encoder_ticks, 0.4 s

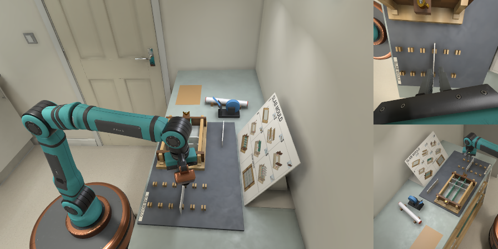R joints 27 5 88 0 87 64, 638 -288 126, 0 1 -100, 100 -1 0, 15. Camera 593 -861 845, 10 77 -63, 98 -19 -7
2351,2099,3047,2053,3043,2773,15

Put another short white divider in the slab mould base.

2410,2107,3065,2050,3019,2897,15
